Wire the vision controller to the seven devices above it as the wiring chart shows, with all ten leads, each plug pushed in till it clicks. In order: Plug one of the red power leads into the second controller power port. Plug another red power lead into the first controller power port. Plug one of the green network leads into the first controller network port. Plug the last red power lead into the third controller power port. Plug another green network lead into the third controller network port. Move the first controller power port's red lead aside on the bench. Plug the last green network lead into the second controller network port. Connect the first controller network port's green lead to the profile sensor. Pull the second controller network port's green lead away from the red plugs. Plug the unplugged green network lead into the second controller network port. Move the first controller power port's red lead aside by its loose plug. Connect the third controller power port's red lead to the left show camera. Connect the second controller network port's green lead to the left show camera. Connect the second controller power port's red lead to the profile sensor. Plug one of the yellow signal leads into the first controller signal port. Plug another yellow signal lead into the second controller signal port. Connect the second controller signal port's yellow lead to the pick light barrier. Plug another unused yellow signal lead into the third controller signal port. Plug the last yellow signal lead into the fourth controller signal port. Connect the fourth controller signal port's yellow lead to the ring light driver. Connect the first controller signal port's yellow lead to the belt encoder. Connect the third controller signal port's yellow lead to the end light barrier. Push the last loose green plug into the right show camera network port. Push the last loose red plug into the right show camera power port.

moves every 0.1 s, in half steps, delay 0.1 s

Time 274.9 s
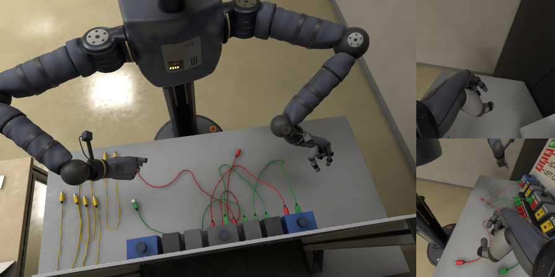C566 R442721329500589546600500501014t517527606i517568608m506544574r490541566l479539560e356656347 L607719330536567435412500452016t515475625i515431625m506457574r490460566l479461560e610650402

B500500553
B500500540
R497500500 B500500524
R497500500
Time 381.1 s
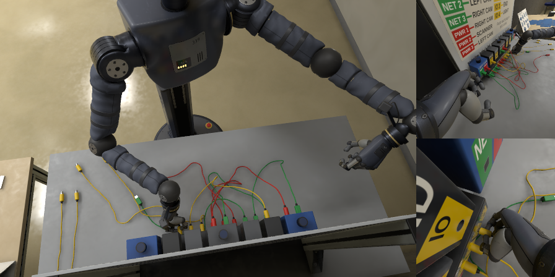C566 R477768274559570460420557483001t516535605i518559608m506545564r490543557l478542551e407723346 L612703326459588524550500587016t517475606i517431607m507456574r490460566l478460559e599672395

R507490472492504499500
R508490470492504499500
R506490471492504499500
R509488471e518506501
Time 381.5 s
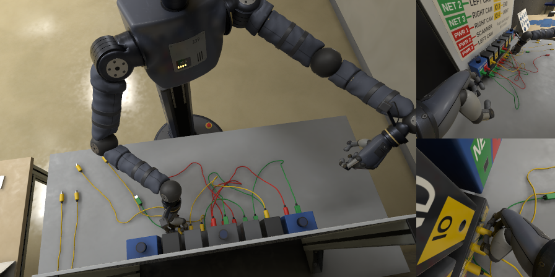C566 R478767273558569456419557484001t515536605i518559608m506545563r490543556l478542551e408724346 L611703327459588524550500587016t517475606i517431607m507456574r490460566l478460559e599672395

R508488474e519508506
R503492483
R498496494
R499496496
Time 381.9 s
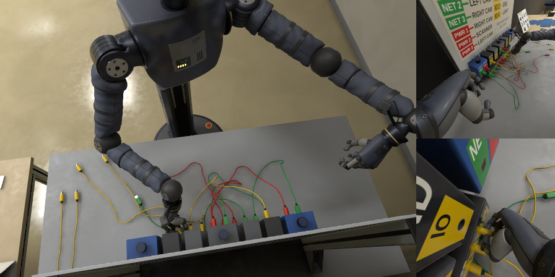C566 R478767273557568454419557484001t515536605i518560608m506545563r490543556l478542551e410726349 L611703327459588524550500587016t517475606i517431607m507456574r490460566l478460559e599672395

hold
R500496493
hold
hold
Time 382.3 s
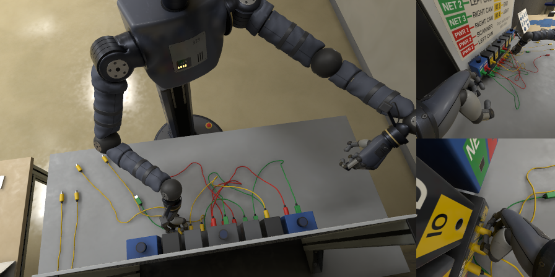C566 R478767273557568454420557483001t516536605i518559608m506545563r490543556l478542551e410726350 L612703326459588524550500587016t517475606i517431607m507456574r490460566l478460559e599672395

Rt504517490i505481487m500500503r500499502l500499501
Rt502503498i501496495m500499506r500498506l501499503
Rt501492501i499508499m500499510l501498507
Rt501490502i499509500m500499508r500499504l500499505
Rt501489502i499509500m500500502r500500503
